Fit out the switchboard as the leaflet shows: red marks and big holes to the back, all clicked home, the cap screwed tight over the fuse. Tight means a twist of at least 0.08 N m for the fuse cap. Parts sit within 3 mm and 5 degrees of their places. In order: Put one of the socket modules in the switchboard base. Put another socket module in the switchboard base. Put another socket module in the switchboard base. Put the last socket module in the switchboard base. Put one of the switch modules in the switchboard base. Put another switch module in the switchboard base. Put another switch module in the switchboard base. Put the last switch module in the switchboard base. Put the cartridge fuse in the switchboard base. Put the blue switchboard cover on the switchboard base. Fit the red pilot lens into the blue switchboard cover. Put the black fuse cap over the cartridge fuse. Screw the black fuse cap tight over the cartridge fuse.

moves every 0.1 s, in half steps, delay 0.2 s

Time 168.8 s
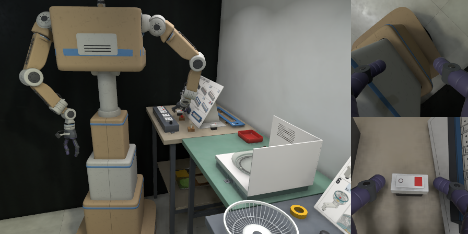C519 R512636675485564576598500520059t500462645i500537646e534539607 L353670576502598482415511552058t500538646i500463647e320556564

Rt500504500i500495500
Rt500504500i500495500
Rt500504500i500495500
Rt500504500i500495500
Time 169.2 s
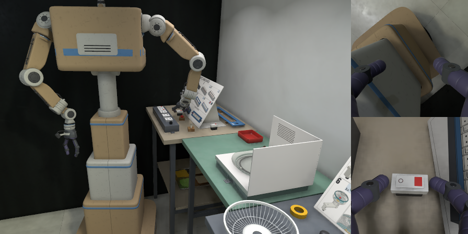C519 R513636675485564576598500520048t500467645i500532646e534539607 L353670576502598482415511552058t500538646i500463647e320556564

Rt500501500i500500501
Rt500513497i500479494
Rt500527490i500460481
Rt500538482i500447467
Ri500450469
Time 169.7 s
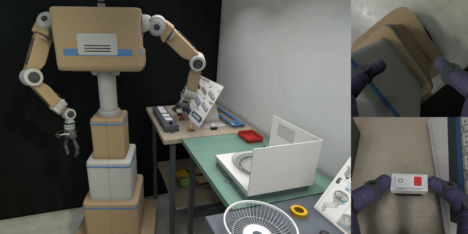C519 R513636675485564576598500520041t500471645i500528647e534539607 L353670576502598482415511552058t500538646i500463647e320556564

R497490499t500538481i500449468
R497480499t500538482
R497462499
R495442496
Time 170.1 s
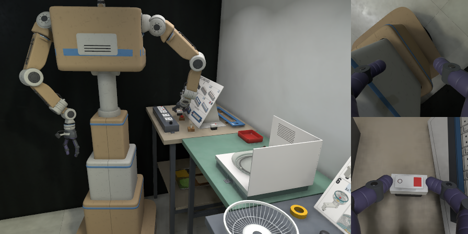C519 R512635675485564576598500520038t500472645i500526646e534539607 L353670576502598482415511552058t500538646i500463647e320556564

R486430485500498500500
R469426468501496502500
R450434444501494502500
R434452425
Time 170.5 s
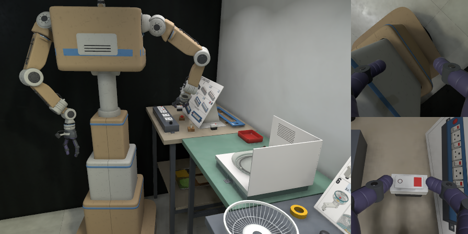C519 R512625674485564575598500520038t500472645i500526646e540530605 L353670576502598482415511552058t500538646i500463647e320556564

R423474415502496499500e495512477
R421494415503494501500
R426512421503494501500
R442530435
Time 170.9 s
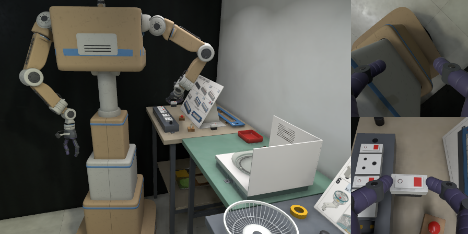C519 R499615660482564575597500523038t500472645i500526646e543526600 L353670575502598482415511552058t500538646i500463647e320556564

R460538457500496500500
R479532477
R490520492
R497508499
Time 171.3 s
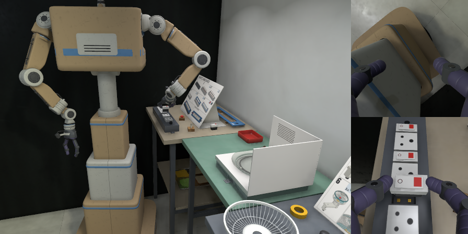C519 R487620646480563575596500526038t500472645i500526646e537536595 L353670575502598482415511552058t500538646i500463647e320556564

hold
hold
hold
hold
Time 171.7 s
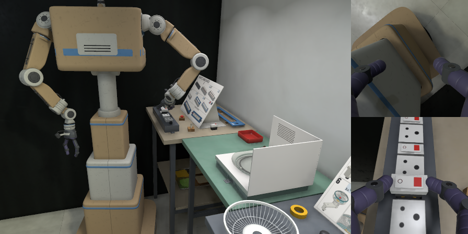C519 R486623645479563574596500527038t500472645i500526646e536538594 L353670575502598482415511552058t500538646i500463647e320556564

R500502500503500501500
R501508502504500502500
R498510501
R498510501
R498510501
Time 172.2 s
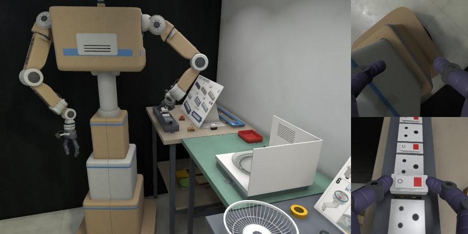C519 R487625646478562575596501527038t500472645i500526646e535539594 L353670575502598482415511552058t500538646i500463647e320556564

R498512501
R497518499
R497520499
R499522498
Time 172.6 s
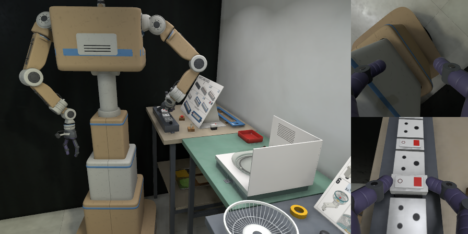C519 R487627646478562576596501527038t500472645i500526646e534540594 L353670575502598482415511552058t500538646i500463647e320556564

R500520500
R499520498
R498516501
hold
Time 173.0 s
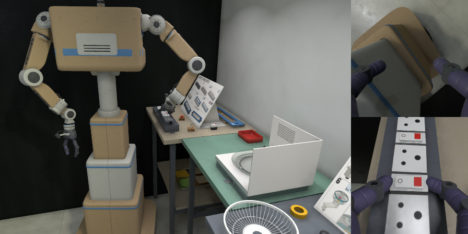C519 R487631646478561576596501527038t500472645i500526646e531542594 L352670575502598482415511552058t500538646i500463647e320556564

hold
R500506500
R500498500
R498496501
R498494501
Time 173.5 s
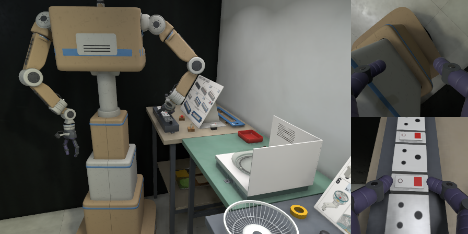C519 R487631646478561576596501527038t500472645i500527646e531543593 L352670575502598483415511552058t500538646i500463647e321556564

Re502500508
hold
hold
hold
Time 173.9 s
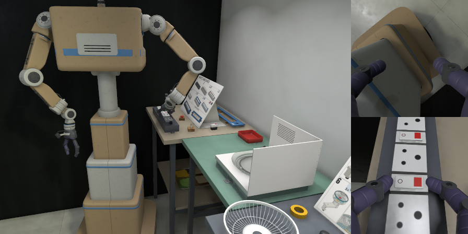C519 R487630646479562575596501527038t500472645i500527646e532542594 L353670575502598482415511552058t500538646i500463647e320556564

Rt500520494i500470489
Rt500499500i500499500
Rt500498500i500502500
R498496501t500496500i500504500
R498496501t500493500i500508500
Rt500491500i500509500
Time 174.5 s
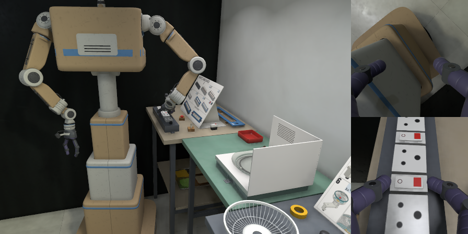C519 R487630646478562575596501527043t500470645i500529646e532542594 L353670575502598482415511552058t500538646i500463647e320556564

Rt500495500i500506500
Rt500499501
R499492498t500501501
R499478498
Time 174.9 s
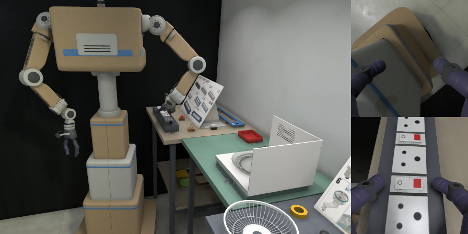C519 R487630646478562575596501527058t500462645i500537646e532542594 L353670575502598482415511552058t500538646i500463647e320556564

R500458500
R498438501
R498436501
R498448501
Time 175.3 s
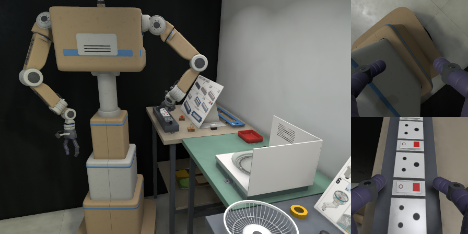C519 R487624646479562575596501527057t500463646i500537646e534540594 L353670575502598482415511552058t500538646i500463647e320556564

R498468501
R498484501
hold
hold
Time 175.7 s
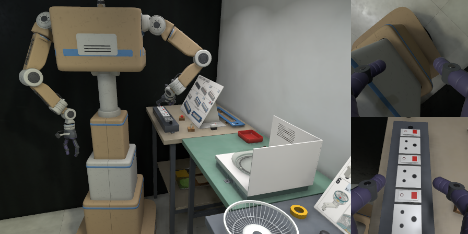C519 R487615646479562575596501527057t500463646i500537646e539534594 L353670575502598482415511552058t500538646i500463647e320556564

B499500501
B493498505
B482493513
B469488522
B458485530
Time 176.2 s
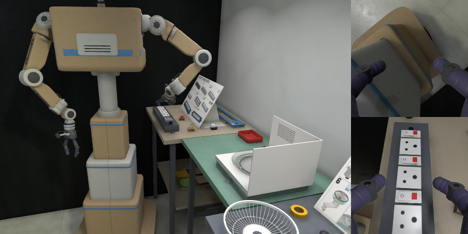C519 R486615646478562575596501528057t500463646i500537646e539533594 L353670575502598482415511551058t500538646i500463647e321556562

B449481537
B443478541
B440477543
B442478542
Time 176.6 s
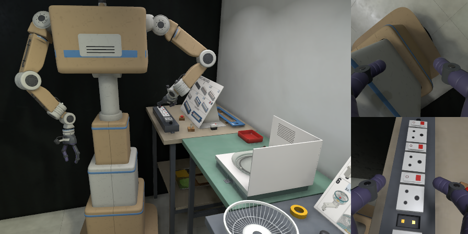C519 R488615635472562573594501535057t500463646i500537646e545533588 L361670553504598483411511544058t500538646i500463647e330556539

B448480538
B454483533
B464487526
B477491517
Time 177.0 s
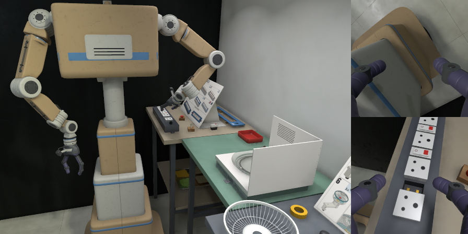C519 R493615620463562570589501546057t500463646i500537646e554533581 L376670524506598484406511533058t500538646i500463647e346556507

hold
hold
hold
hold
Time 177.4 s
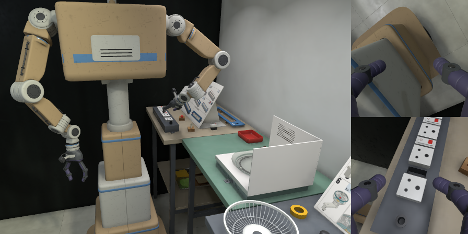C519 R495615614460562567586501551057t500463646i500537646e559534579 L384670512506598484405511528058t500538646i500463647e355556493

hold
hold
hold
hold
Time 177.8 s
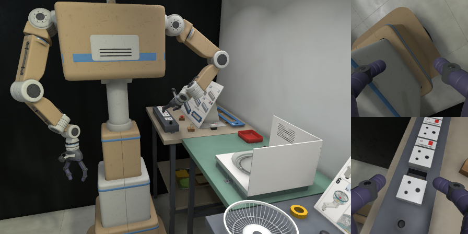C519 R495615615460562567586501551057t500463646i500537646e559533579 L383670513507598484405511528058t500538646i500463647e355556493

hold
R500498500
R506500499501502502500
R519506496502502503500e506498482
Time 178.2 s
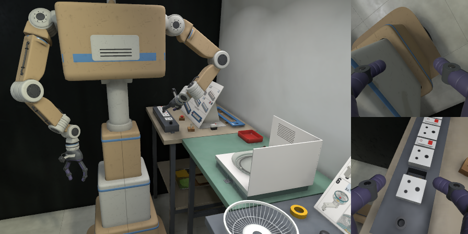C519 R495615615460562567586501551057t500463646i500537646e559533579 L383670513507598484405511528058t500538646i500463647e355556493

R533510492503504505500e510494470
R550512486502504508500e512490462
R565514480502504508500e515484456
R580516473501502506500e517480450
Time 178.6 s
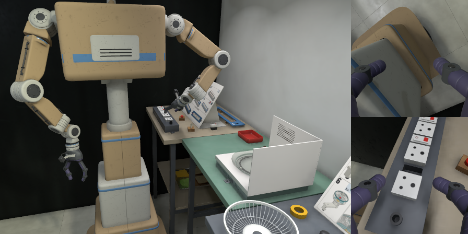C519 R499616614459560569587502549057t500463646i500537646e560533576 L383670513507598484405511528058t500538646i500463647e355556493

R595514464499502505500e518474449
R602508460495500503500e518468456
R605504453492498502500e517464459
R604498451491498501500e514464461
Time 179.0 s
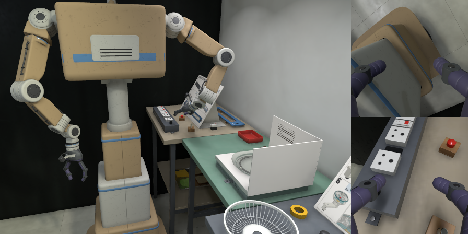C519 R515620609457558570587507548057t500463646i500537646e563529566 L383670513507598484405511528058t500538646i500463647e355556493

R593494453490498499500e512466469
R578490462489498497500e511470479
R555490471492498498500e507478484
R532490483495500499500
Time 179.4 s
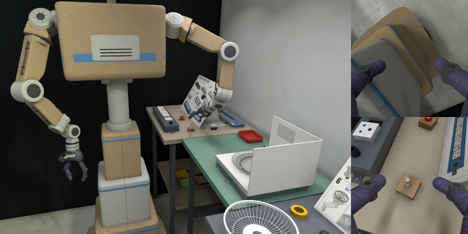C519 R537620599455562565586511549057t500463646i500537646e567521559 L383670513507598484405511528058t500538646i500463647e355556493

R512494493
hold
hold
hold
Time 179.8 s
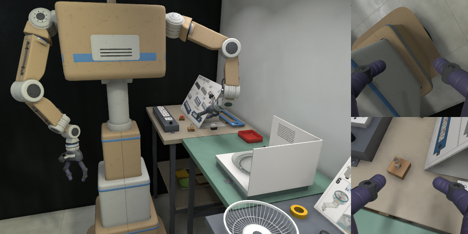C519 R545619594455565561586513549057t500463646i500537646e568518557 L383670513507598484405511528058t500538646i500463647e355556493

hold
hold
R498498504
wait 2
R498496501
hold
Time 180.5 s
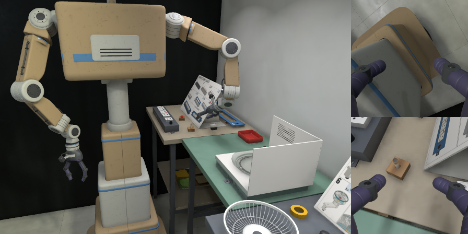C519 R545619595456565562586513549057t500463646i500537646e568518557 L383670513507598484405511528058t500538646i500463647e355556493

R502498503
R520506521502506496500
R551516549505518490500e491518485
R581520565507528484500e488524477
R590516560507530484500e486522480
R568506539504522488500e490516487
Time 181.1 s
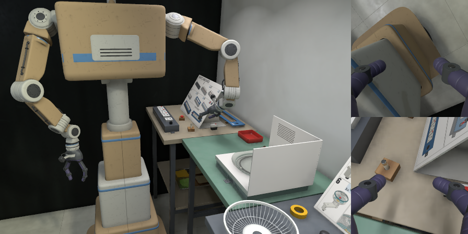C519 R551621600461565565589509544057t500463646i500537646e567520556 L383670513507598484405511528058t500538646i500463647e355556493

R534500517500512493500
hold
hold
hold
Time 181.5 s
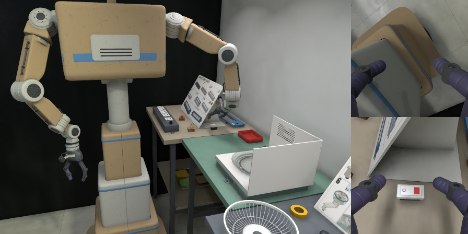C519 R565623608476565572595501531057t500463646i500537646e565523553 L383670513507598484405511528058t500538646i500463647e355556493

R498506501502500499500
R498518504
R498530504
R498540504
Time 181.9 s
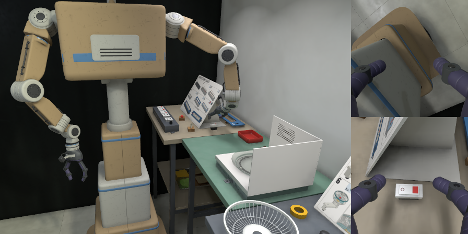C519 R565624608477565572595500530057t500463646i500537646e564524552 L383670513507598484405511528058t500538646i500463647e355556493

R498540504
R498532504499500498500
R498522501
R498514501
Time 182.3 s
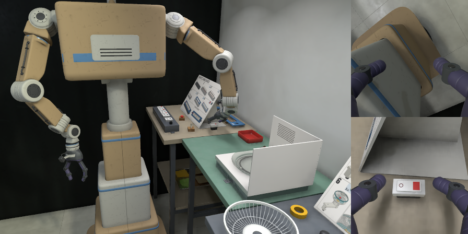C519 R565632609477565573595500530057t500463646i500537646e559533552 L383670513507598484405511528058t500538646i500463647e355556493

R497506499
hold
hold
hold
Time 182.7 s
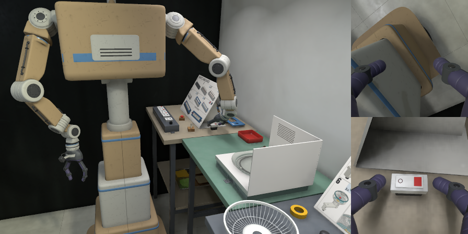C519 R565636609477565572595500531057t500463646i500537646e556537553 L383670513507598484405511528058t500538646i500463647e355556493

hold
hold
R500496500
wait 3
Rt500505500i500495500
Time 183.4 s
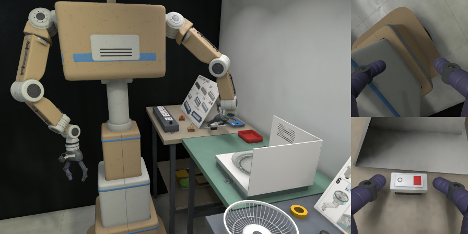C519 R565636609477565572595500530057t500463646i500537646e556537553 L383670513507598484405511528058t500538646i500463647e355556493

hold
Rt500505500
Rt500505500i500495500
R498498501t500505500i500496500
Rt500505500i500495500
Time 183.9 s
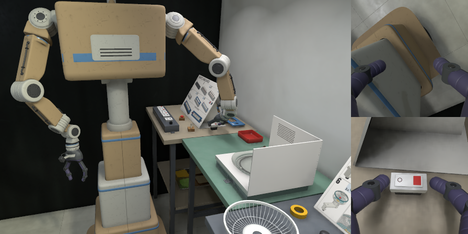C519 R565636609477565572595500530048t500468646i500532646e556537553 L383670513507598484405511528058t500538646i500463647e355556493

Rt500501500i500499500
Rt500514496i500479494
Rt500529488i500460482
Rt500539480i500448469
R498490501
R498480501i500448469
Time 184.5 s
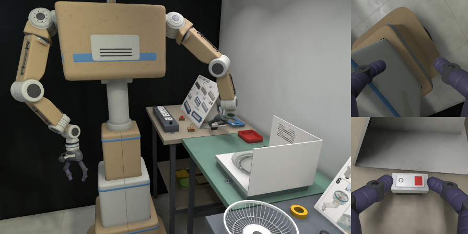C519 R566636609477565572595500530039t500473646i500528646e556537553 L383670513507598484405511528058t500538646i500463647e355556493

R496466500
R487450498
R465446493
R435456485
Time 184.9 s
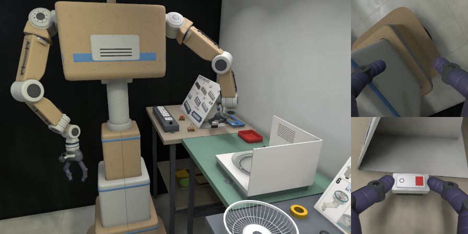C519 R565631609477566572595499530038t500474645i500528646e559533552 L383670513507598484405511528058t500538646i500463647e355556493

R409466480
R392472476
R386474478
R383476480501502502500
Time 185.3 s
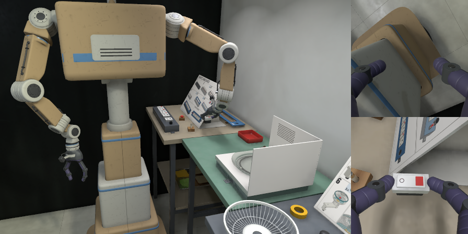C519 R551623606478566572595499530038t500474645i500528646e565522551 L383670513507598484405511528058t500538646i500463647e355556493

R385476483
R384476486
R384476490
R383476496
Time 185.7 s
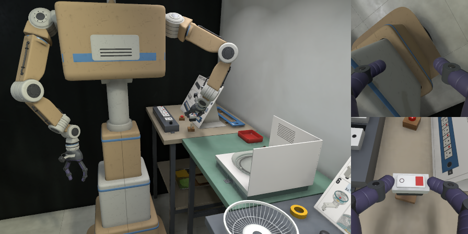C519 R527618601479566572596499529038t500474645i500528646e564522546 L383670513507598484405511528058t500538646i500463647e355556493

R383478503501500502500
R384478509
R386480520500500500500
R391484533500502500500
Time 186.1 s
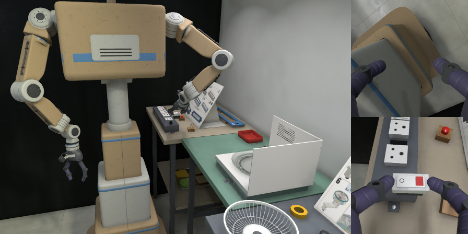C519 R503614601479565573596499528038t500474645i500528646e557529538 L383670513507598484405511528058t500538646i500463647e355556493

R407490551
R430500573
R470512586500500500500
R517526586498502501500
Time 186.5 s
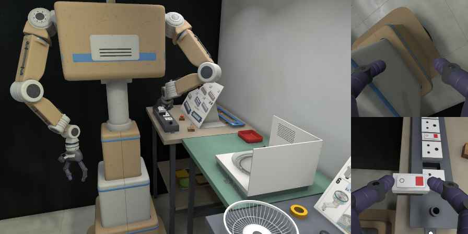C519 R482612609480565573596499527038t500474645i500528646e542543533 L383670513507598484405511528058t500538646i500463647e355556493

R551534572498502501500
R563540551e540492555
R551536530e530492538
R529528513e512498521
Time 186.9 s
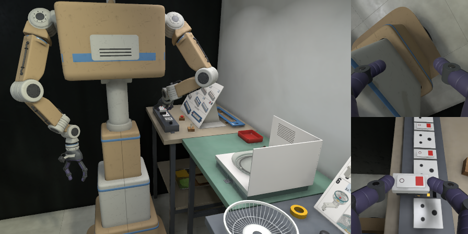C519 R486618625481565573597499526038t500474645i500528646e540549544 L383670513507598484405511528058t500538646i500463647e355556493

R508516502
hold
hold
hold
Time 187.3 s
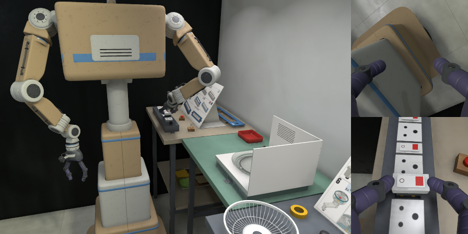C519 R492623628481565573597500526038t500474645i500528646e544548549 L383670513507598484405511528058t500538646i500463647e355556493

hold
R497502499503502501500
R496506498504504500500
R496510498
R497510499
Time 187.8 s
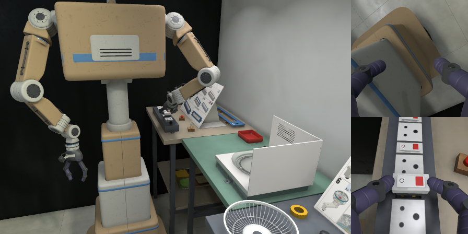C519 R491624628481564574597500525038t500474645i500528646e544549549 L383670513507598484405511528058t500538646i500463647e355556493

R498512501501500502500
R500514500
R500518500500500500500
R500520500
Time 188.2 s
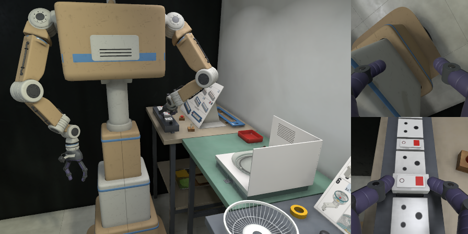C519 R491627628481563575597500524038t500474645i500528646e541550548 L383670513507598484405511528058t500538646i500463647e355556493

R500524500t500536483i500447468
R498520501
R500520500
R499518503
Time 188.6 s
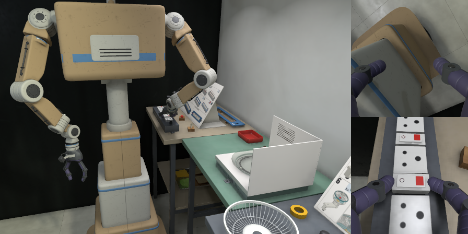C519 R491630628482563576597499524038t500474645i500528646e539552548 L383670513507598484405511528058t500538646i500463647e355556493

hold
R501512502t500536482i500448470
R501506502
R501498502
